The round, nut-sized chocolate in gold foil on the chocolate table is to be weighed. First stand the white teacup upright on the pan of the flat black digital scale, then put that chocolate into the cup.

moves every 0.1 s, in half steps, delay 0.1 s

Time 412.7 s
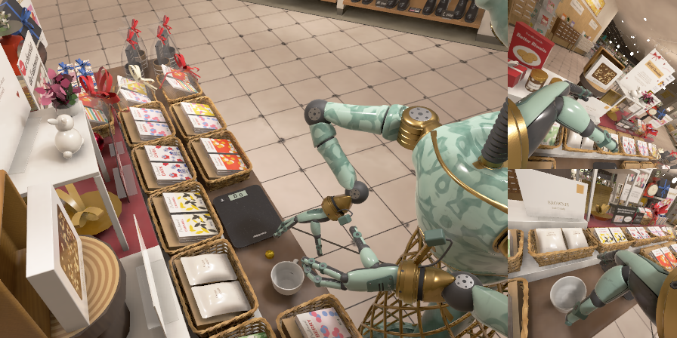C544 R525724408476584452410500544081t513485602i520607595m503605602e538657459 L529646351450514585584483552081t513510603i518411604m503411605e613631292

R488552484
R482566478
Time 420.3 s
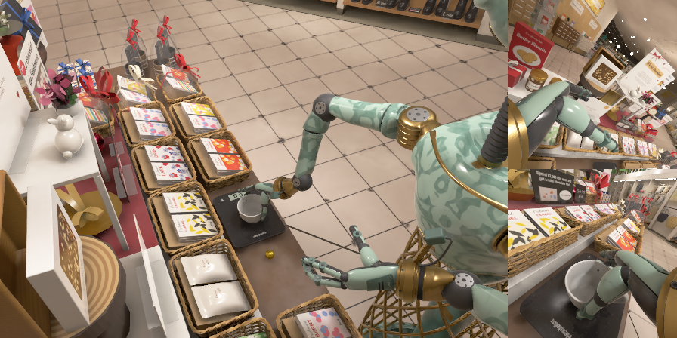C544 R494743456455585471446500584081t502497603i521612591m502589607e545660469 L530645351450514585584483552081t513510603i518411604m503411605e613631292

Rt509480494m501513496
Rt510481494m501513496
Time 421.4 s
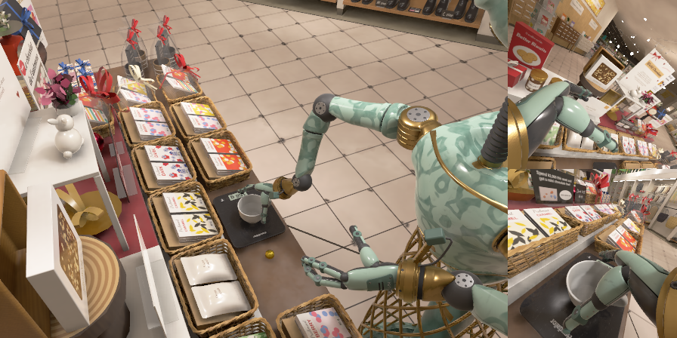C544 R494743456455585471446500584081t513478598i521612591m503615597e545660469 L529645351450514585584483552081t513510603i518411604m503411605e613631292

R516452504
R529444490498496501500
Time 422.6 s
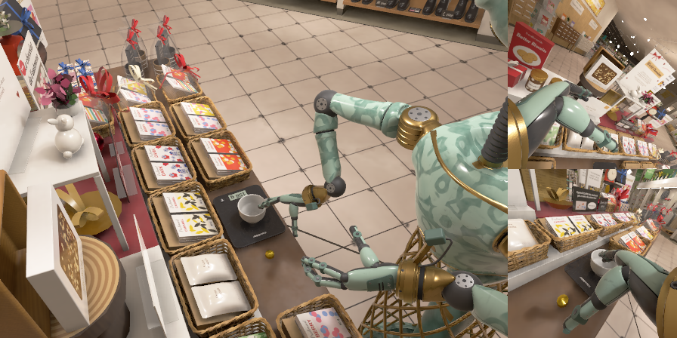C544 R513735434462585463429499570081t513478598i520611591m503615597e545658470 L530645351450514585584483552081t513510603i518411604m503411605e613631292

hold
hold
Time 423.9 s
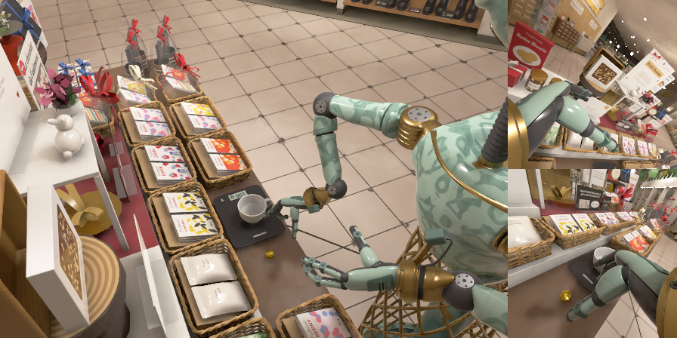C544 R514736433463585462428500569062t513489603i513590603m505537566e545659469 L530645351450514585584483552081t513510603i518411604m503411605e613631292

R502504499t499509501i500496501
R495526491t500512501i500489501
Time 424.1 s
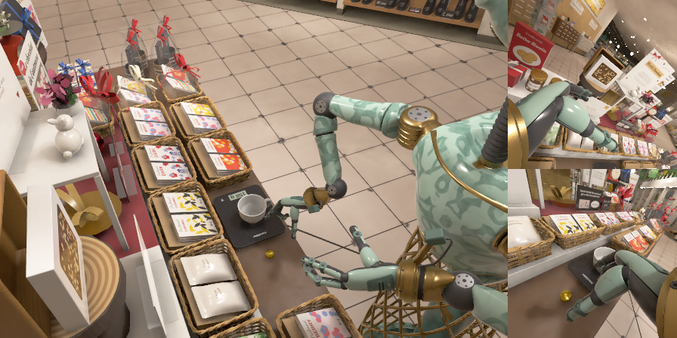C544 R514736433463585462428500569061t513489603i513589604m505537563e545659469 L530645351450514585584483552081t513510603i518411604m503411605e613631292

R485548483t500512501i500489501
R479560477t500512500i500487500
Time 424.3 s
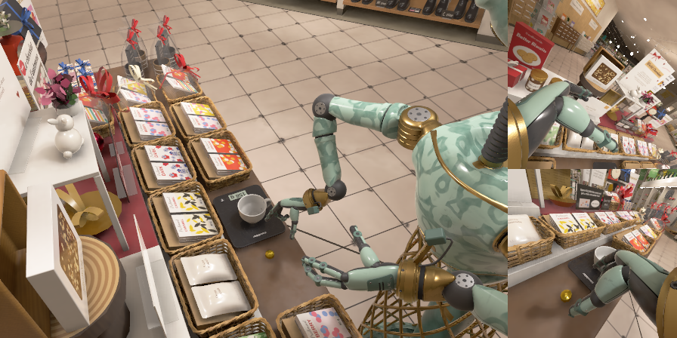C544 R513738433463585462428500569051t513497604i513584605m505536562e544661467 L530645351450514585584483552081t513510603i518411604m503411605e613631292

R480564475t500512500i500487500
R483556480t500512500i500487500
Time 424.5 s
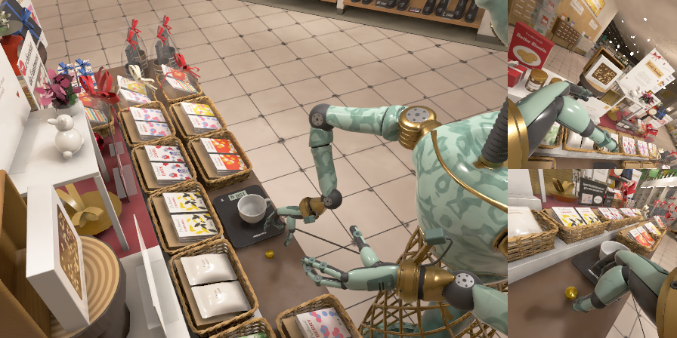C544 R511745430463585462428500569041t513503605i513576605m505536562e541665462 L530645351450514585584483552081t513510603i518411604m503411605e613631292

R488546484t500504500i500496500
R491536489t500507499i500494499m500500498
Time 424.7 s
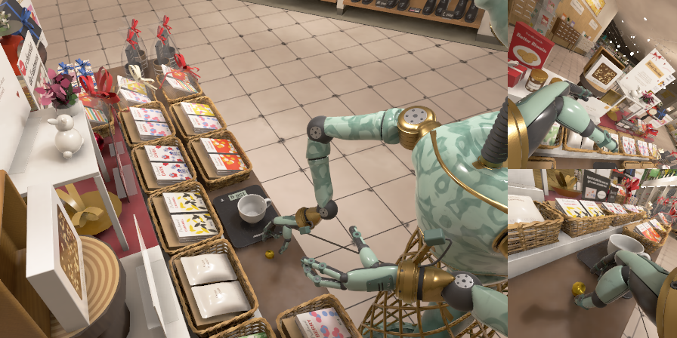C544 R508752428463585462428500569029t513511605i513567605m505536562e540670456 L529646351450514585584483552081t513510603i518411604m503411605e613631292

R493526492t500501500i500498500m500501500
R497514495t500502500m500500501
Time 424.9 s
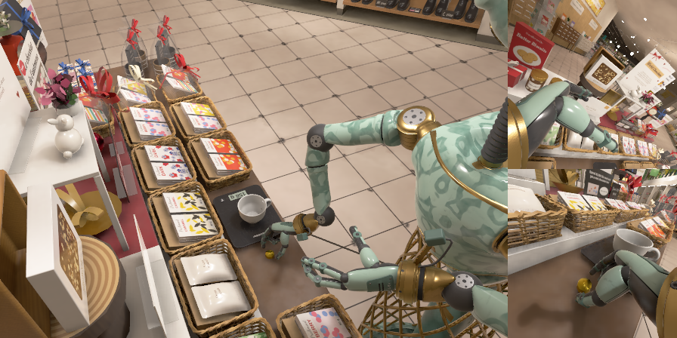C544 R507756426463585462428500569025t513513605i513565605m505536562e541673453 L530645351450514585584483552081t513510603i518411604m503411605e613631292

Rt500502500i500497500m500500501
Rt500499500i500501500
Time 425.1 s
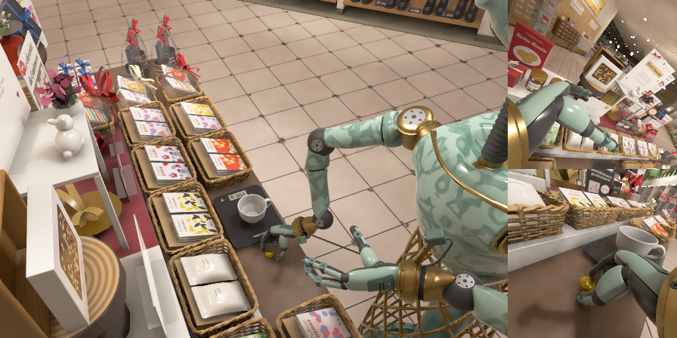C544 R507758426463585462428500569023t513515604i513564605m505537562e541675452 L530645351450514585584483552081t513510603i518411604m503411605e613631292

Rt500504500i500496500
Rt500499500i500501500
Rt500500501
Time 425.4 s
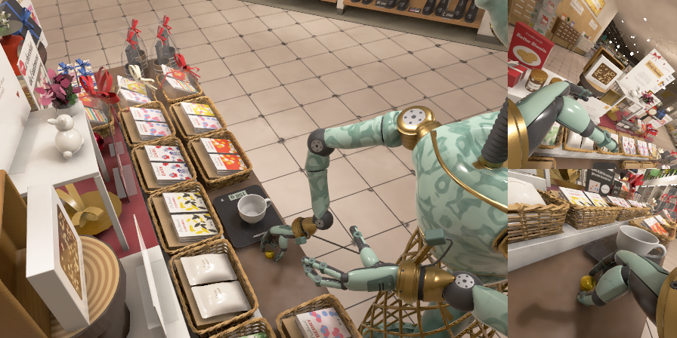C544 R507758426463585462428500569020t513516604i513562605m505537562e541675452 L530645351450514585584483552081t513510603i518411604m503411605e613631292

R501500502t500499500
hold
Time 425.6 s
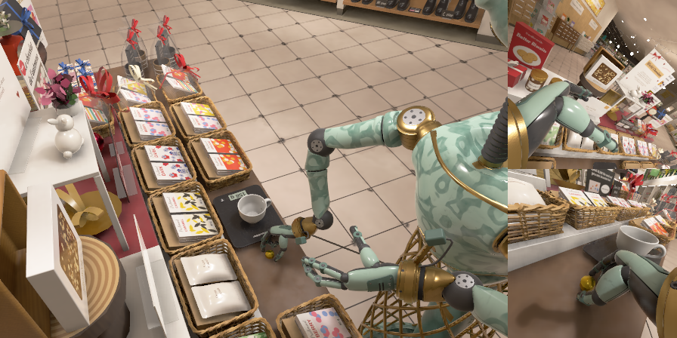C544 R506758426463585462428500569022t513515605i513563605m505537562e541675452 L530645351450514585584483552081t513510603i518411604m503411605e613631292

hold
Rt500505500i500497500
Ri500496500
Rt500505500i500496500
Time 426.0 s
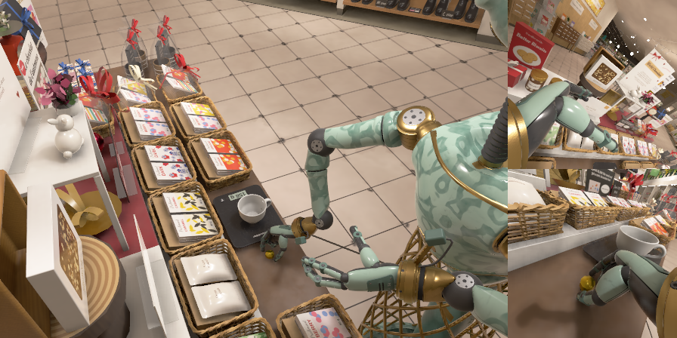C544 R506758426463585462428500569021t513516605i513563605m505537562e541675452 L530645351450514585584483552081t513510603i518411604m503411605e613631292

Rt500505500i500496500
Rt500505500i500496500
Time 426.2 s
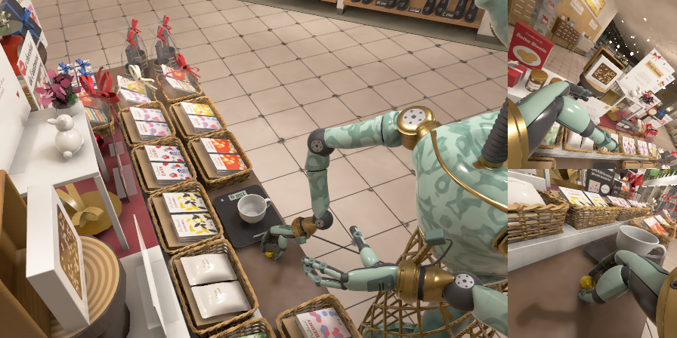C544 R506758426463585462428500569016t513520605i513560605m505537562e541675452 L530645351450514585584483552081t513510603i518411604m503411605e613631292

hold
Rt500504500i500496500
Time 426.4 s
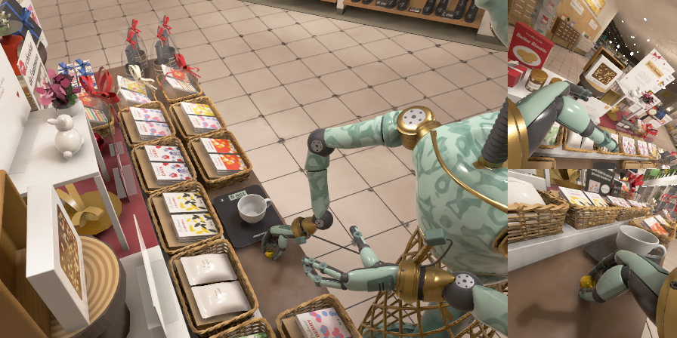C544 R506758426463585462428500569012t513523605i513558605m505537562e541675452 L530645351450514585584483552081t513510603i518411604m503411605e613631292

Rt500505500i500496500
Rt500503500i500498500
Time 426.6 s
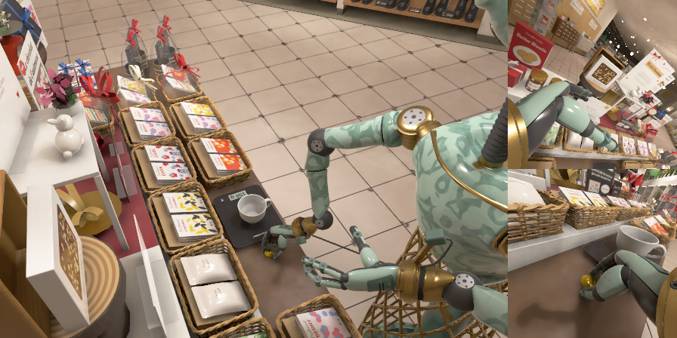C544 R506758426463585462428500569009t513525605i513556605m505537562e541675452 L530645351450514585584483552081t513510603i518411604m503411605e613631292

Rt500504499i500497499
Rt501507497i501493498m500500498
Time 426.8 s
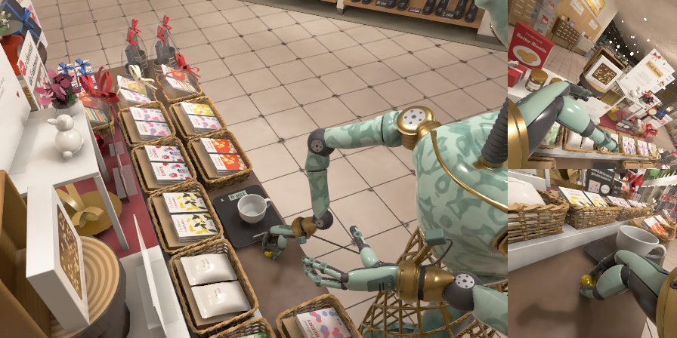C544 R506758426463585462428500569008t513526605i513556605m505537562e541675452 L530645351450514585584483552081t513510603i518411604m503411605e613631292

Rt501510496i501490497m500500497
hold
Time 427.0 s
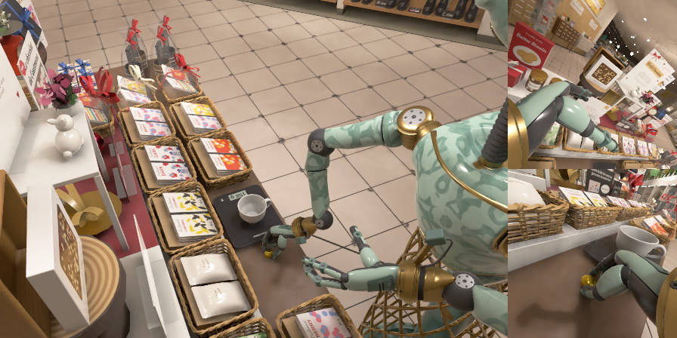C544 R506758426463585462428500569007t513527604i513555605m505537561e541675452 L530645351450514585584483552081t513510603i518411604m503411605e613631292

Rt500510497i501490497m500500497
hold
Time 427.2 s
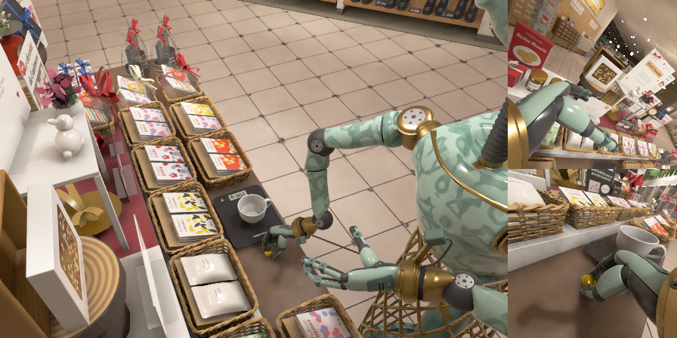C544 R506758426463585462428500569006t513527604i513555605m505537560e541675452 L529645351450514585584483552081t513510603i518411604m503411605e613631292

Rm500500497
Rt501509498
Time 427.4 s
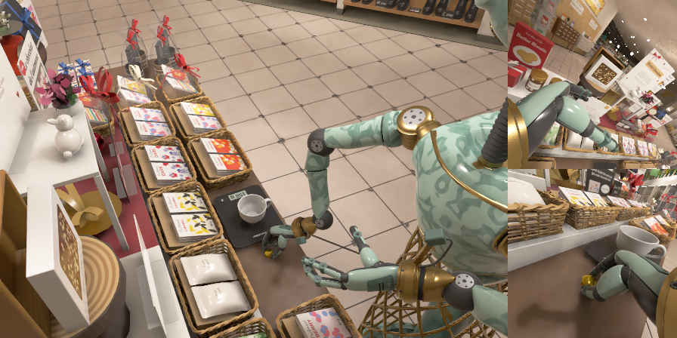C544 R506758426463585462428500569006t512527604i513555605m505537558e541675452 L530645351450514585584483552081t513510603i518411604m503411605e613631292

R503496501
R503478501m500500498
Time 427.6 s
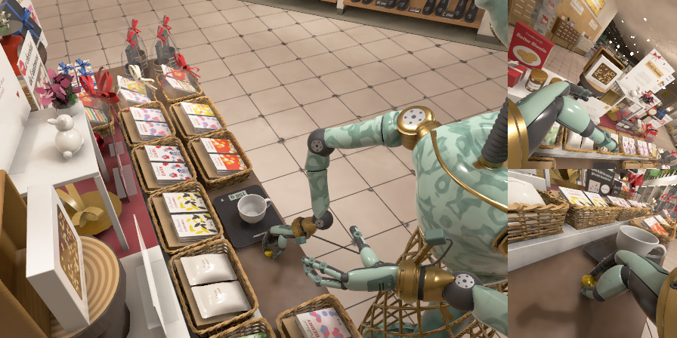C544 R506758426463585462428500569006t512527604i513555605m505537556e541675452 L530645351450514585584483552081t513510603i518411604m503411605e613631292

R501456502
R501436502505500497500
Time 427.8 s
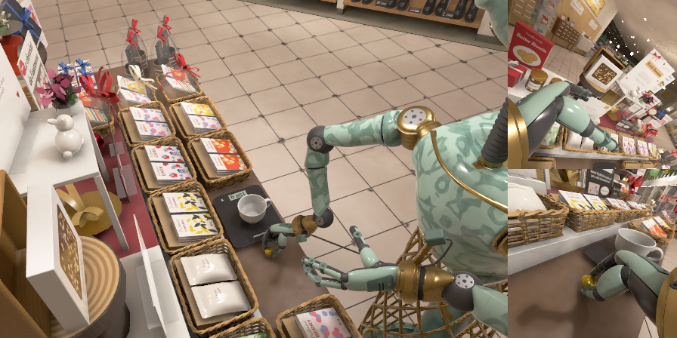C544 R506754426463585462428500569006t512527604i513555605m505537555e540673453 L530645351450514585584483552081t513510603i518411604m503411605e613631292

R499420503509502492500m500500498
R494412513513502487500e495426531
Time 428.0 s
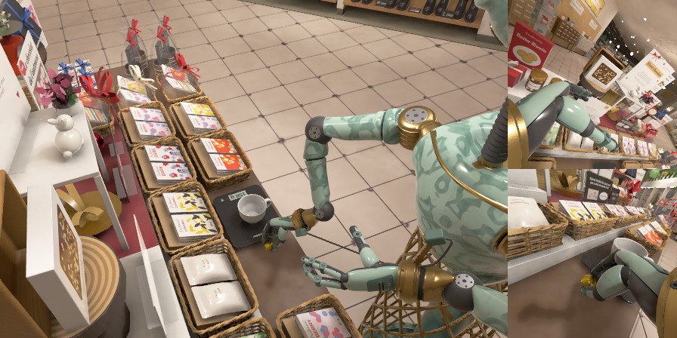C544 R506747426465586464428500569006t512527604i513555605m505537555e539668455 L530645351450514585584483552081t513510603i518411604m503411605e613631292

R488410526519502482500e505420539
R479424547520502479500
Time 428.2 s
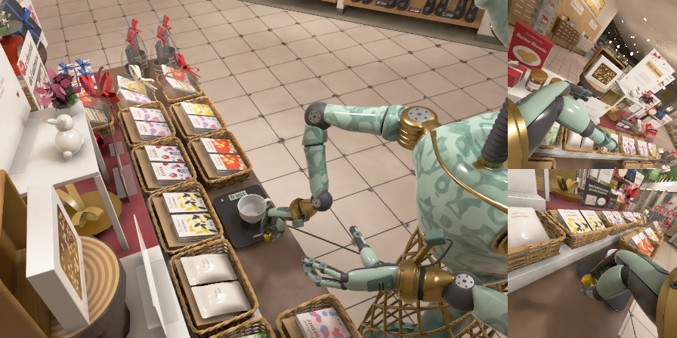C544 R505737428470590469429500570006t512527604i513555605m505537553e539659459 L530645351450514585584483552081t513510603i518411604m503411605e613631292

R473446567520502479500
R466468580521504481500
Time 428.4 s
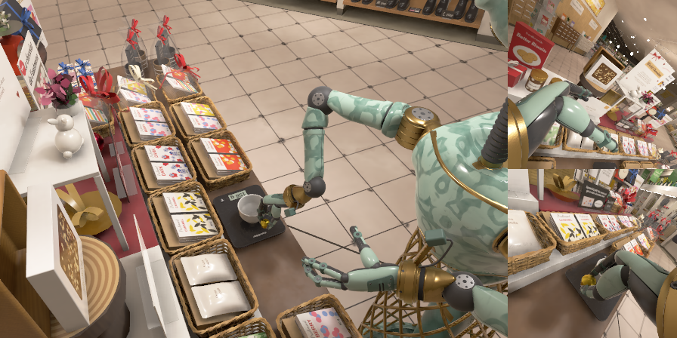C544 R503730434477594476429501570006t512527604i513555605m505537553e540651464 L530645351450514585584483552081t513510603i518411604m503411605e613631292

R465486582519504482500
R468496575515502486500
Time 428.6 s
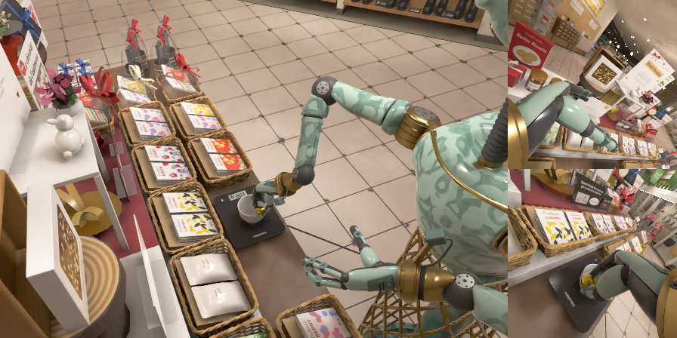C544 R499727444484597484430501571006t512527604i513555605m505537553e543646467 L530645351450514585584483552081t513510603i518411604m503411605e613631292

R472504566511500491500
R481518551
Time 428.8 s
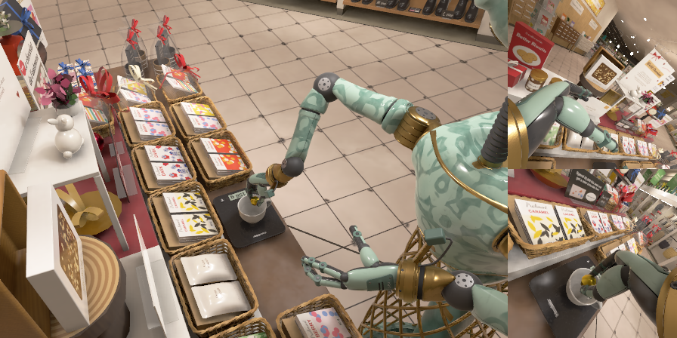C544 R496727452489599488430501572006t512527604i513555605m505537553e544645469 L529645351450514585584483552081t513510603i518411604m503411605e613631292

R490532534
R496534516
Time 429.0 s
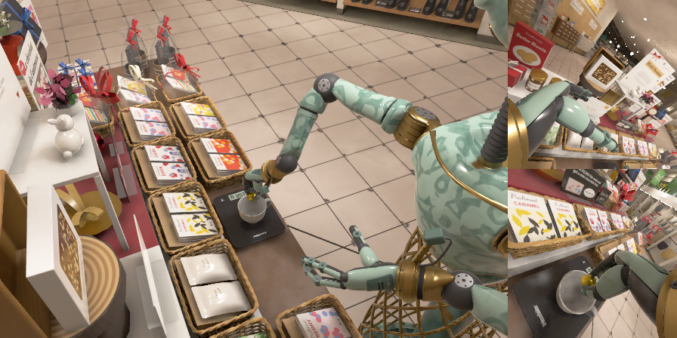C544 R494730457490599490430501572006t512527604i513555605m505537553e544645469 L529645351450514585584483552081t513510603i518411604m503411605e613631292

R500528504
R503516501
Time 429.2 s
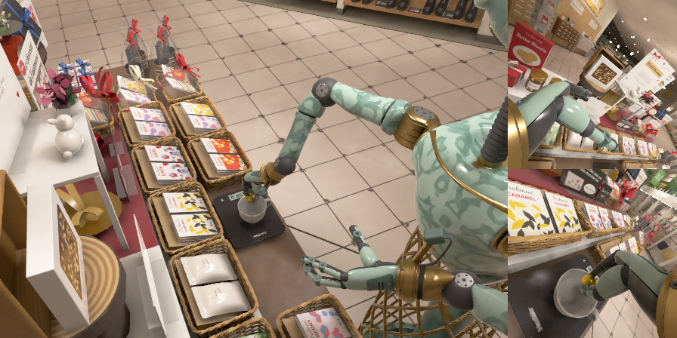C544 R493734458490599490430501572006t512527604i513555605m505537553e543648468 L529645351450514585584483552081t513510603i518411604m503411605e613631292

hold
R503498498
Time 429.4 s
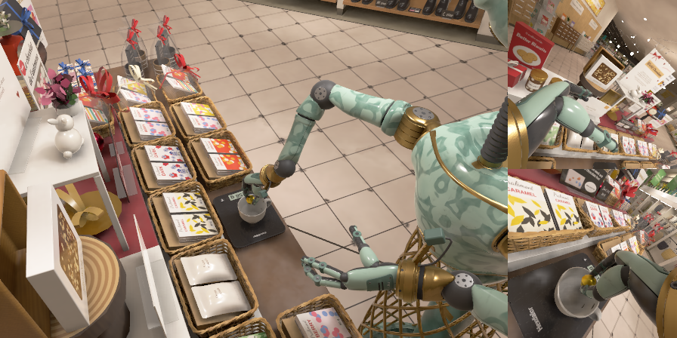C544 R493735458490599490430500572006t512527604i513555605m505537553e543649467 L529645351450514585584483552081t513510603i518411604m503411605e613631292

hold
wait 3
R503498498
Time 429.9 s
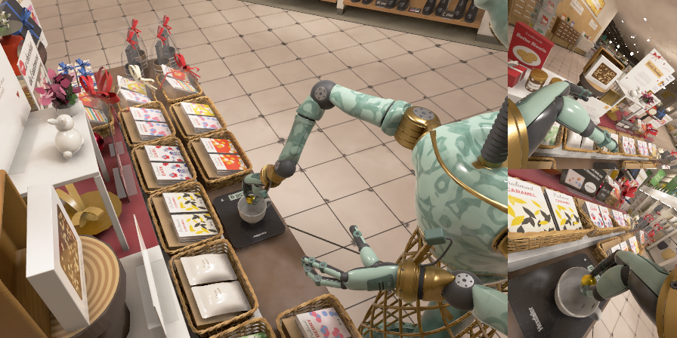C544 R493735458490599490430500572006t512527604i513555605m505537553e543649467 L529645351450514585584483552081t513510603i518411604m503411605e613631292

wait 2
R503516498
R502534496
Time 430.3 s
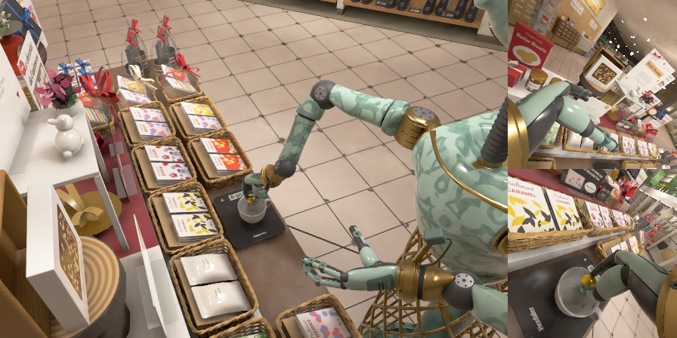C544 R493735458490599490430500572006t512527604i513555605m505537553e543649467 L529645351450514585584483552081t513510603i518411604m503411605e613631292

R502544496
R502546496
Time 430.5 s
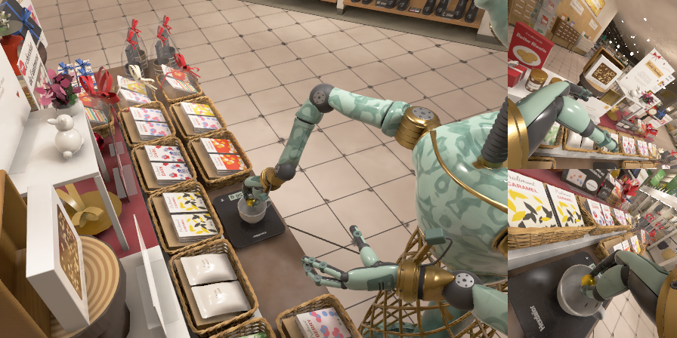C544 R493739458490599490430500572006t512527604i513555605m505537553e541652465 L530645351450514585584483552081t513510603i518411604m503411605e613631292

R503540498
R504532500
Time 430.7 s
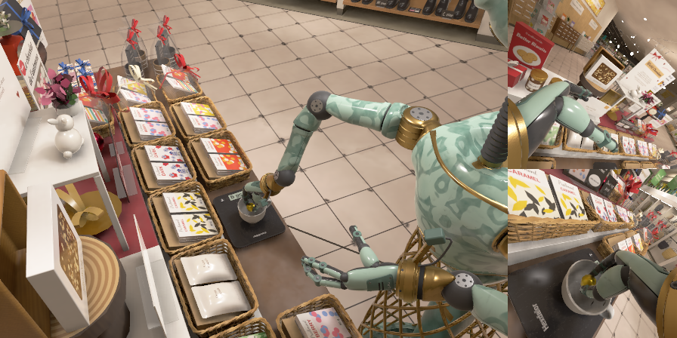C544 R493744458490599490430500572006t512527604i513555605m505537553e540655463 L529645351450514585584483552081t513510603i518411604m503411605e613631292

R504524500
R504518500
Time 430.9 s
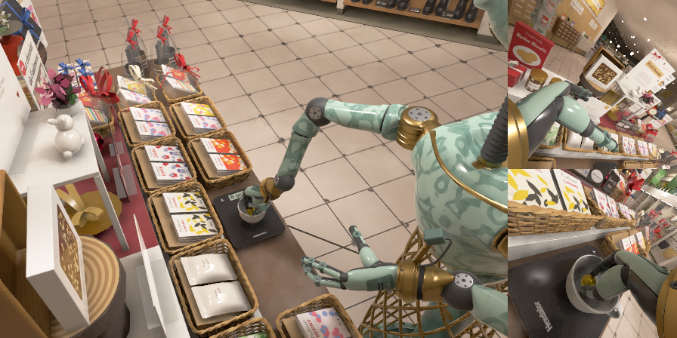C544 R493748458490599490430500572006t512527604i513555605m505537553e539658461 L529645351450514585584483552081t513510603i518411604m503411605e613631292

hold
R503502501
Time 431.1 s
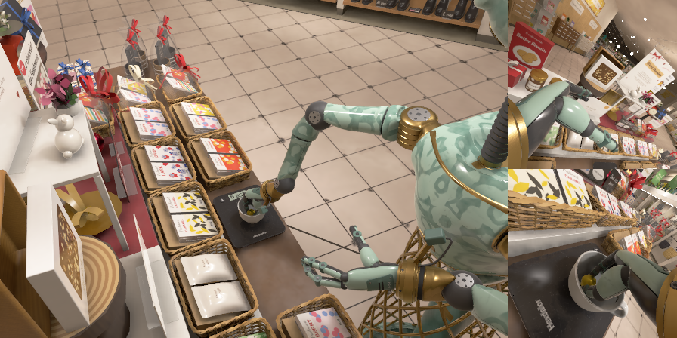C544 R493750457490599490430500572006t512527604i513555605m505537553e539660460 L530645351450514585584483552081t513510603i518411604m503411605e613631292

hold
hold
